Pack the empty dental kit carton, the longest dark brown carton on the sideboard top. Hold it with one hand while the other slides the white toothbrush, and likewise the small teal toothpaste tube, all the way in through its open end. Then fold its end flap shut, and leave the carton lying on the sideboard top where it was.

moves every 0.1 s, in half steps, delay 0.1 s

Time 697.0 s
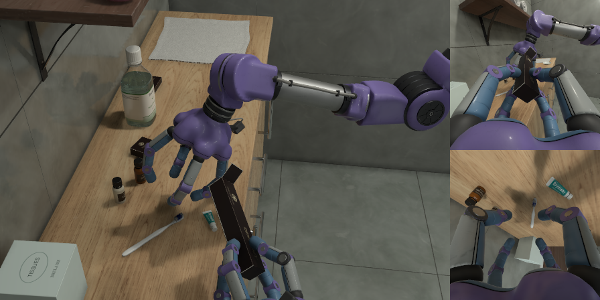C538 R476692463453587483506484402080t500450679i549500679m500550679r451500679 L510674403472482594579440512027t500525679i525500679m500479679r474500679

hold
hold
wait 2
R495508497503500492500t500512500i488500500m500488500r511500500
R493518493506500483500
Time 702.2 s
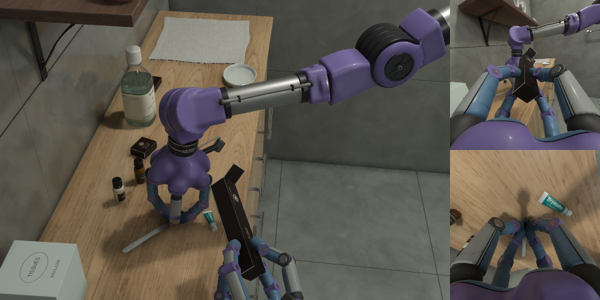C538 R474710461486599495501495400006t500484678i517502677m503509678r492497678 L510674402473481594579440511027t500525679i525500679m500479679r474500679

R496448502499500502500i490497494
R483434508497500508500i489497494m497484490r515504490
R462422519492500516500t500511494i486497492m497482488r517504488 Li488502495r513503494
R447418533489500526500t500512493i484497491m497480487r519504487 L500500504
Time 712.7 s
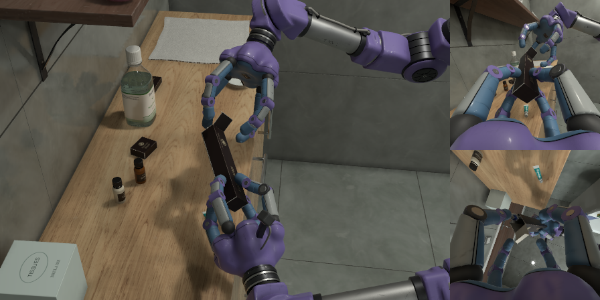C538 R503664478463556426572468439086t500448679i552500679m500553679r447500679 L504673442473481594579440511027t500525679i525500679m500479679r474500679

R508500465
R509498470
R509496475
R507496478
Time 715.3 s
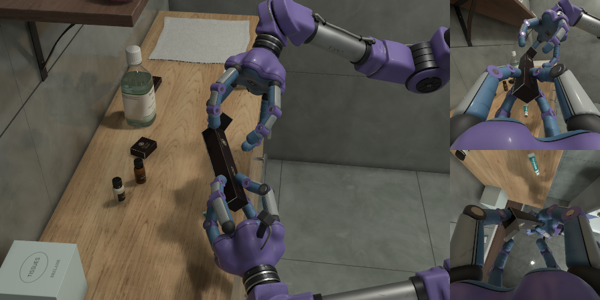C538 R506663471463556426572467439086t500447679i552500679m500553679r447500679 L504673442473481594579440511027t500525679i525500679m500479679r473500680

R502500489
R503500492
R503502492
R501502494
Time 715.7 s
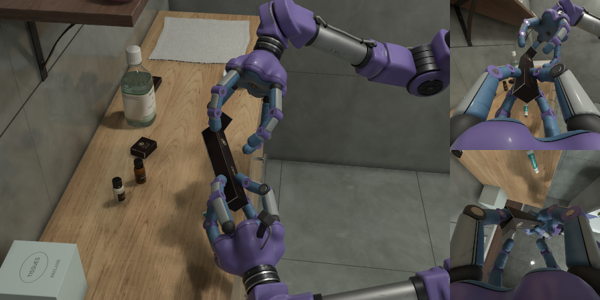C538 R506663469463556426572467439086t500447679i552500679m500553679r447500679 L504673442473481594579440511027t500526679i525500679m500479679r474500680

hold
hold
hold
R496496510
R493494522
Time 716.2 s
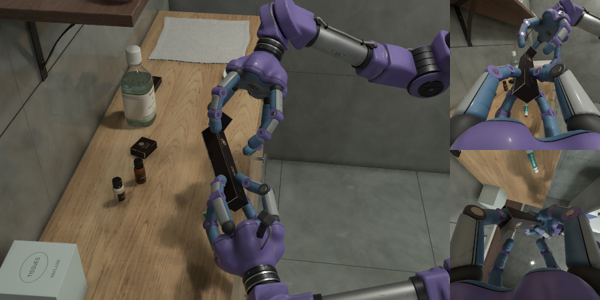C538 R506663469463556426572467439086t500447679i552500679m500553679r447500679 L504673442473481594579440511027t500526679i525500679m500479679r474500680

R487488539
R485484554 L501500498
R488478572 L505498492
R491478579499502497500 L513494482
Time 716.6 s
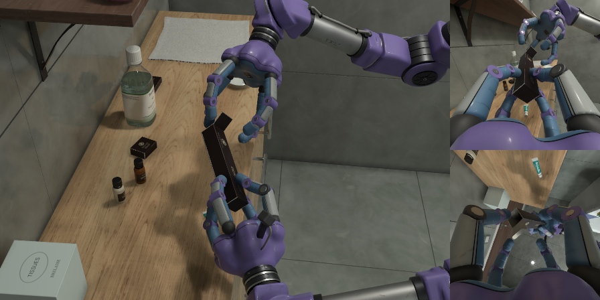C538 R504660478463556426572467439086t500447679i552500679m500553679r447500679 L504673442473481594579440511027t500526679i525500679m500479679r474500680

R489496559499516483500 L527488465
R486520529498534466500 L538484446501500503500
R484538492499550452500 L545480432
R481548469500560448500 L549476429503498502500
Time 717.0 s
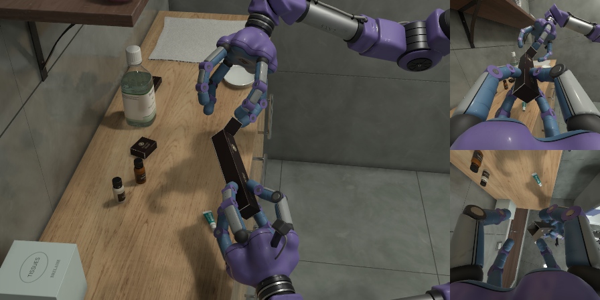C538 R501662488461564433549453427086t500447679i552500679m500553679r447500679 L512670431472482594580441512027t500525679i525500679m500479679r474500680

R479548461498568447500 L550476428
R480544464497574448500 L554476425
R479538470498578451500 L554476425501500503500
R479534473498580454500 L552476424502500504500
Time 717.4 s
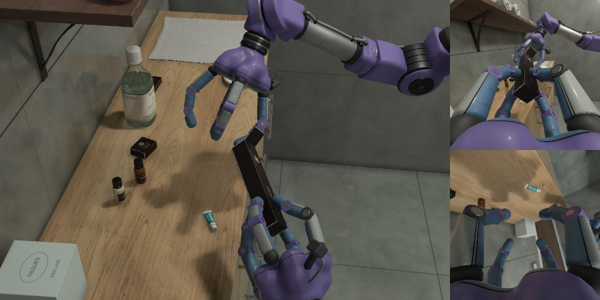C538 R497671482459576449497443418086t500447679i552500679m500553679r447500679 L521666418471481594580441513027t500526679i525500679m500479679r474500680

R482530477497582456500 L552476424
R483528478498584458500 L552476424
R486526477500584462500 L549478429502500501500
R489526476501584465500 L544480438502500504500
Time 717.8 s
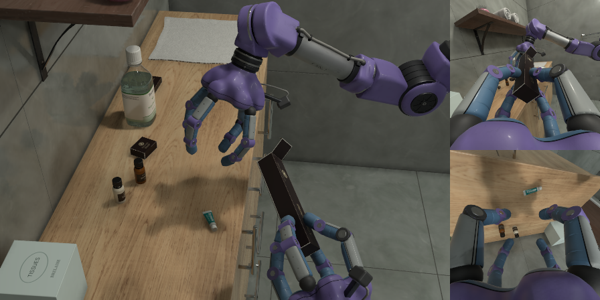C538 R493679478462589474430454445086t500447679i552500679m500553679r447500679 L534660401471481594580442513027t500526679i525500679m500479679r474500680

R493526474504586467500 L533484455
R496526472505588470500 L521490471
R498526466509588475500 L510494485
R500530462512588477500
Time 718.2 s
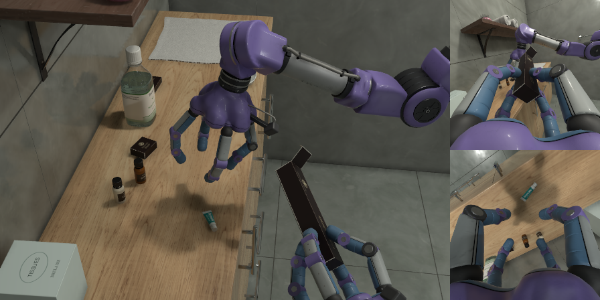C538 R492685474474596496403474498086t500447679i552500679m500553679r447500679 L539658394471479593581443513027t500526679i525500679m500479679r474500680

R504532455516584482500
R508532453517576487500
R509526459514556492500
R506518471509534496500
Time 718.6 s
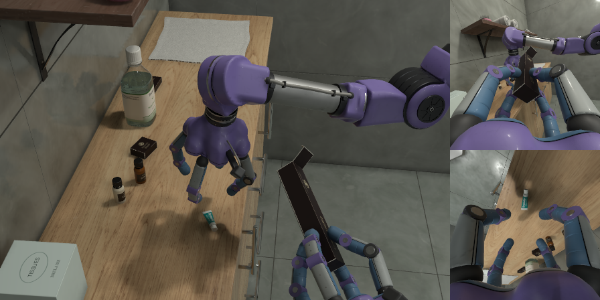C538 R494691467487598516412482543086t500447679i552500679m500553679r447500679 L539658394471479593581443512027t500526679i525500679m500479679r474500680

R504510486506516499500
hold
hold
hold
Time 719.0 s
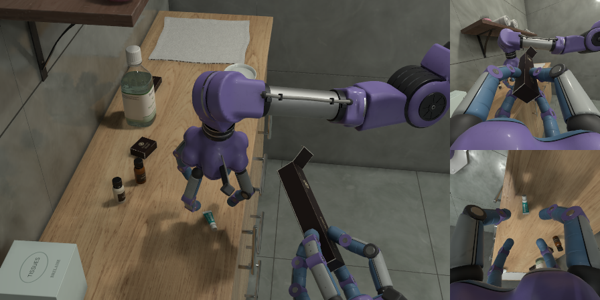C538 R494693464490597520417481552086t500447679i552500679m500553679r447500679 L539658394471479593581443512027t500526679i525500679m500479679r474500680

R501500498
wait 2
R499510497t500511500i489500500m500489500r512500500
R501522494501502498500t500512500i488500500m500488500r513500500 Li488503495r512502495
R503542488501504494500t500512500i488500500m500488500r513500500
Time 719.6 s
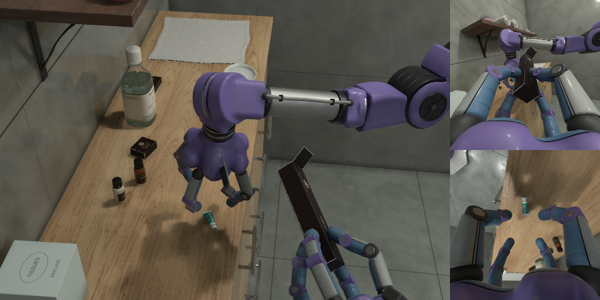C538 R495695463491597521417481552070t500456679i545500679m500545679r455500679 L539658394471479593581443512027t500526679i525500679m500479679r474500680

R502554485501504494500t500512500i488500500m500487500r513500499
R503558488501502494500t500511500i488500500m500488500r511500500
R503552492t500505498i491500497m500491497r509500497
R500540496t500504500i496500500m500495500r504500500
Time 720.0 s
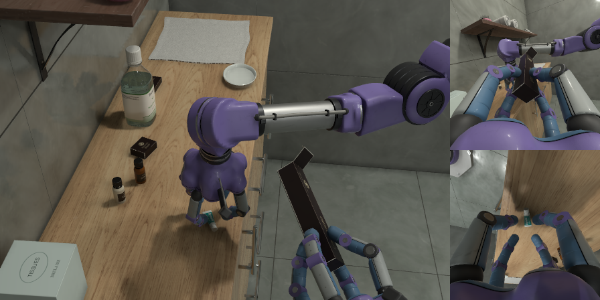C538 R495706461496597522417484553044t500468678i532500678m500532679r469500679 L539658394471479593581443512027t500526679i525500680m500479679r474500680

R501528498t500506498i492500497m500491497r509500497
R500514500t500513495i483500492m500482492r517500492
Rt500502500i497500499m500497499r503500499
Rt500495503i506500504m500507504r493500504
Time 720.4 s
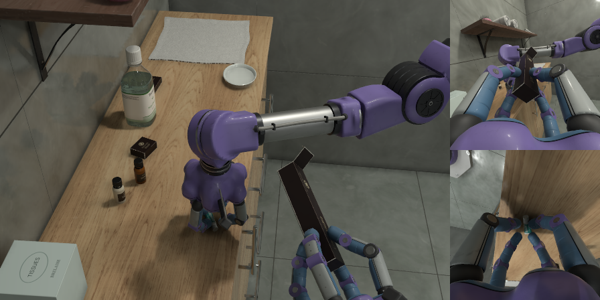C538 R495710461495597522417484553022t500477675i520500673m500519673r481500673 L539658394471479593581443512027t500526679i525500680m500479679r474500680

Lt501491497i487502494
hold
Rt500503500i498500500m500497500r503500500
R501502498t500512500i488500500m500488500r513500500
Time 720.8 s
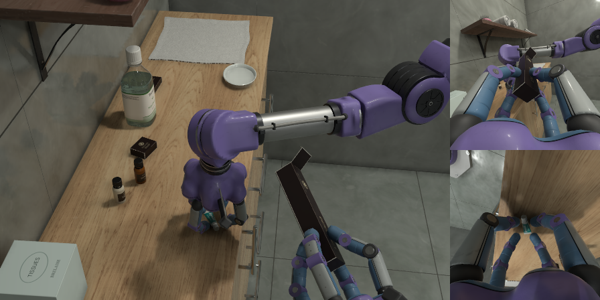C538 R495710461495597522417484553037t500472679i529500679m500528679r472500679 L539658394471479593581443512027t500526680i525500680m500479679r474500680

R501502494i488500500m500487500
R503502492t500501500i497500499m500497499r503500499
R503502492t500503497i493499495m500492495r507500495
R501502494
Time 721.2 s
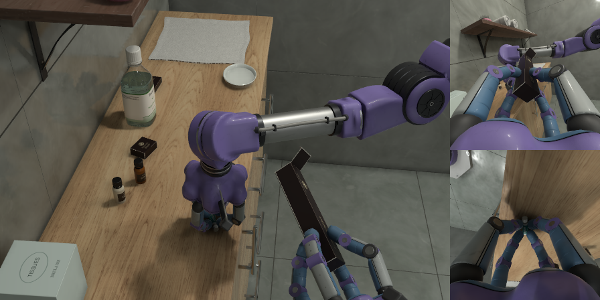C538 R496710459495597522417484553019t500480678i520501678m500518678r482500678 L539658394471479593581443512027t500526680i525500680m500479679r474500680

R500500493t500505498i494499497r506500497
Ri497499500r503500499
Rt500504499i496498499m500498499r503500499
Ri495498498m500497499r503500499
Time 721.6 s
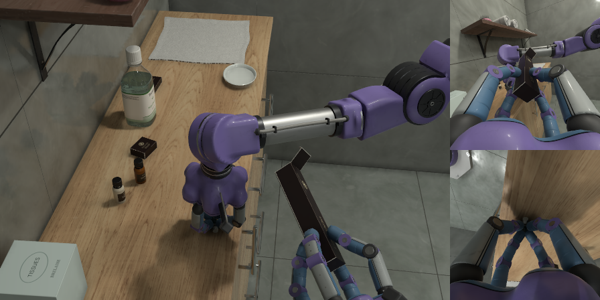C538 R496710458495597522417484553010t500483677i517502677m501512675r488500675 L539658394471479593581443512027t500526680i525500680m500479679r474500680

hold
Rt500504498i494498497m499496499r503500499
Rt500505497i492497496m499496498r504501498
Rt500506497i491497496m499495497r505501497
Ri491497495m499494497r506501497
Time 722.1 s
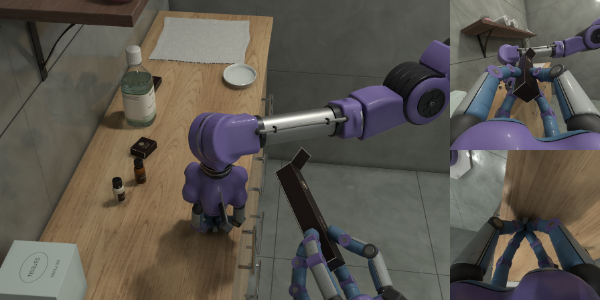C538 R496710459495597522417484553007t500484677i516502677m501511675r490499674 L539658394471479593581443512027t500526680i525500680m500479679r474500680

Rt500503499i495497497m499498499r502501499
Lt501491495m500508496
Ri494496497
hold
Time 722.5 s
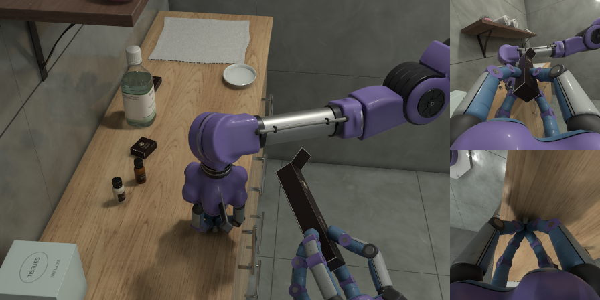C538 R496710459495597522417484553007t500484677i516502677m501511675r489499675 L539658394471479593581443512027t500526679i525500680m500479679r474500680

hold
Rm499504500r496501500
hold
Rm499507503r493501503
Rm500509504r491500504
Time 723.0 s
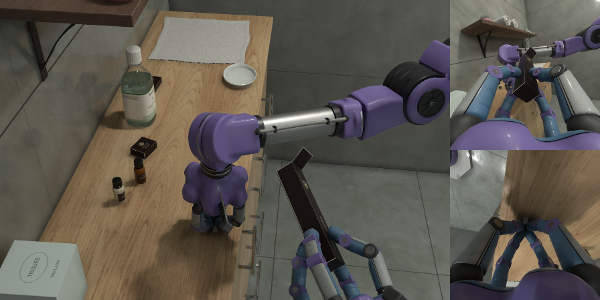C538 R496710459495597522417484553009t500484677i516502677m500513675r487500675 L539658394471479593581443512027t500526679i525500680m500479679r474500680

Rm500509504r491500504
Rm500509504r491500504
Rm500509504r491500504
Rm500509503r491500503
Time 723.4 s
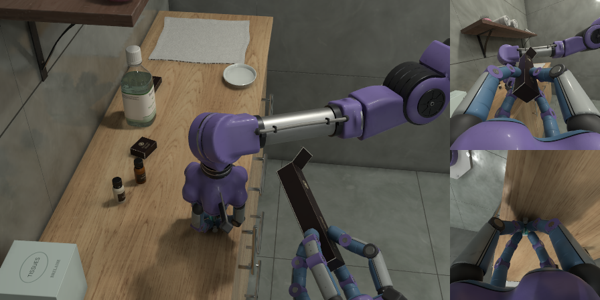C538 R496710459495597522417484553021t500484677i516502677m500525680r475500680 L539658394471479593581443512027t500526679i525500680m500479679r474500680

Rm500509503r491500503
Rm500510503r490500503
Rm500510503r490500503
Rm500510502r490500502
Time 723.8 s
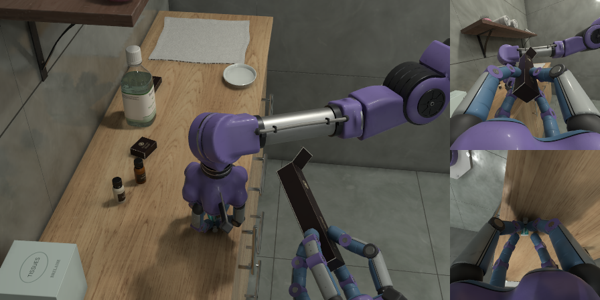C538 R496710459495597522417484553032t500484677i516502677m500536684r464500684 L539658394471479593581443512027t500526679i525500680m500479679r474500680

hold
R500496500
R500484500
R500466500
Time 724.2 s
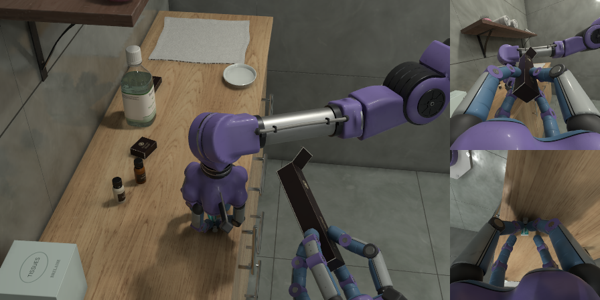C538 R496709459495597522417484553040t500485677i516502677m500544685r456500685 L539658394471479593581443512027t500526679i525500680m500479679r474500680

R500448500 Lt501491496i487501494r511503495
R492434509500492500500
R480420525497476501500
R467418545493456503500
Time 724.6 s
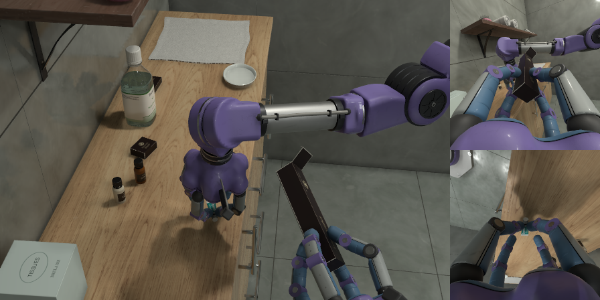C538 R495698460494598521415484550040t500485677i516502677m500544685r456500685 L539658394471479593581443512027t500526679i525500680m500479679r474500680

R456426567491438506500
R451440578494426510500
R453450582499422513500
R460460579502422515500 L498502503
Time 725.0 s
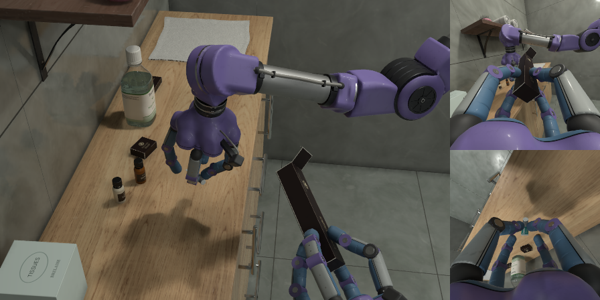C538 R485683473481598510402480507040t500485677i516502677m500544685r456500685 L539658394471479593581443512027t500526679i525500680m500479679r474500680

R464466576505422518500 L494504510
R468466574511420521500 L483508523
R475468570516418524500 L474512538
R482468567519418526500 L464516553
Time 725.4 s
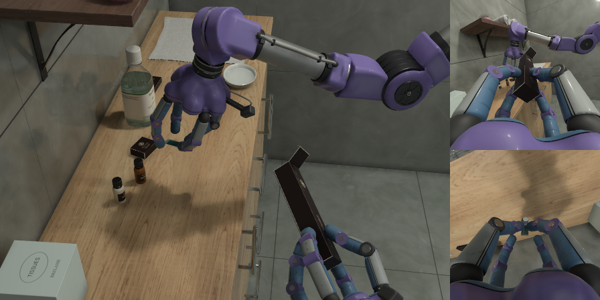C538 R477675488465594499418469452040t500485677i516502677m500544685r456500685 L537659397471479593581443512027t500526679i525500680m500479679r474500680

R487470563523418527500 L459520562
R491470556527420529500 L455520564
R497474546529420530500 L455520564
R503474537533420530500 L455520564
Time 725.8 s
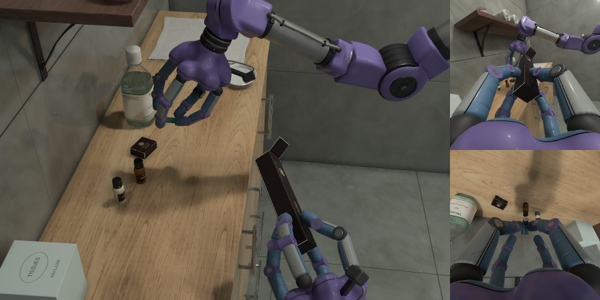C538 R474669500450586490466470411040t500485677i516502677m500544685r456500685 L528663409472479593582443512027t500526679i525500680m500479679r474500680

R508476529535422531500 L455520564498498499500
R515478521535424531500 L455522564
R519482514536424532500 L454520566
R523484505538424533500 L454522566
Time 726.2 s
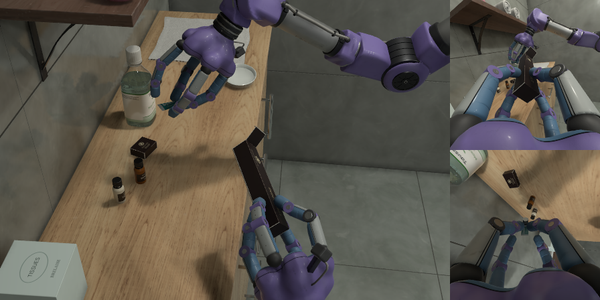C538 R476664505440578479524493403040t500485677i516502677m500544685r456500685 L518667423471479593581443512027t500526679i525500680m500479679r474500680

R529488495538426533500 L455522564
R536492487539426536500 L456520562
R543496477538426538500 L458518559
R545500469536428537500 L465516549
